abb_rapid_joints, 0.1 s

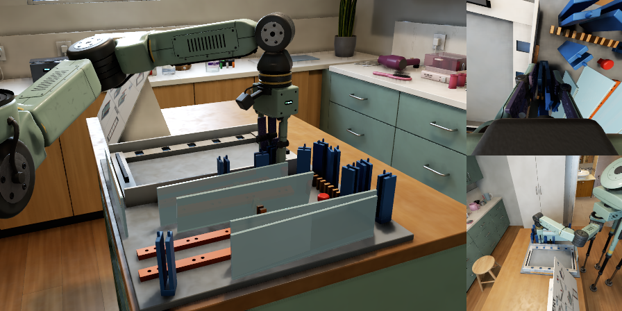R joints -42 104 81 95 75 97 134, 741 -63 80, 0 -1 -100, -15 -99 1, 28. Torso joints 618. Base. Camera 149 -623 405, 60 71 -37, 75 -66 -3
MoveAbsJ [-42.4,103.9,80.8,94.8,75.1,97.4,134.2], vmax, fine, tool0;
g_MoveTo 28.1;
Set_torso [618.1];
Set_base [0.0,0.0,0.0];

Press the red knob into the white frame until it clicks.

MoveAbsJ [-41.9,106.0,78.8,92.8,73.0,99.6,134.4], vmax, fine, tool0;
Set_base [-0.2,-0.1,0.0];
